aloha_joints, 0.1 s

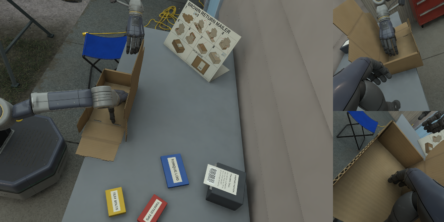R joints 14 68 -68 42 93 -66 -75, 632 -42 835, 15 2 -99, 4 100 2, 96, tips 16 -11 122, 21 100 125, 5 107 125, -12 107 122, -28 104 103. L joints 31 78 -55 34 97 -93 -72, 616 239 946, -9 -13 -99, -26 96 -10, 49, tips 15 -15 124, 21 -78 125, 4 -79 125, -12 -79 122, -27 -81 109. Torso joints 539. Base. Camera 793 -675 1663, 4 63 -77, 98 12 15
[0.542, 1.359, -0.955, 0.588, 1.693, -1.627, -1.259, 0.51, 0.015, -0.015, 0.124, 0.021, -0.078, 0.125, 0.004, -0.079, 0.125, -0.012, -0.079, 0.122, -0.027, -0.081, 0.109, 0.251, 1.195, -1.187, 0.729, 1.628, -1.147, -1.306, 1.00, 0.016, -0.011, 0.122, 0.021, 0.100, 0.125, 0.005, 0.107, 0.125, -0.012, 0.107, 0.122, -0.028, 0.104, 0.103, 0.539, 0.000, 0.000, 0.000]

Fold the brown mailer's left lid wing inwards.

[0.535, 1.358, -0.921, 0.536, 1.703, -1.581, -1.163, 0.51, 0.015, -0.015, 0.124, 0.021, -0.079, 0.125, 0.004, -0.078, 0.125, -0.012, -0.078, 0.122, -0.027, -0.081, 0.109, 0.240, 1.183, -1.197, 0.707, 1.620, -1.141, -1.318, 0.88, 0.018, -0.007, 0.123, 0.022, 0.091, 0.128, 0.005, 0.106, 0.125, -0.012, 0.107, 0.122, -0.028, 0.104, 0.102, 0.538, 0.000, 0.000, 0.000]
